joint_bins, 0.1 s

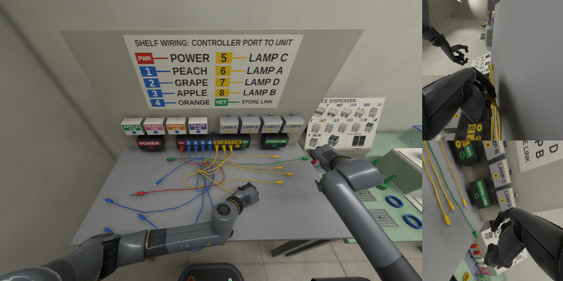R joints -22 41 8 129 9 -57 0, 477 -468 143, 26 -53 -81, 96 21 17, 16, tips 17 24 107, 26 68 109, 6 44 75, -13 41 67. L joints 22 20 -79 98 -41 -37 24, 428 -167 16, 77 -9 -63, -8 97 -24, 0, tips 6 -40 106, 24 -50 110, 6 -44 66, -13 -42 58. Torso joints 702. Base. Camera 132 -2 621, 71 -2 -70, -3 -100 0

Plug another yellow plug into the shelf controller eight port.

128 128 128 128 128 128 128 42 128 128 128 128 128 128 128 128 128 128 128 128 128 128 128 127 127 129 129 0 128 128 128 128 128 128 128 128 128 128 128 128 128 128 128 128
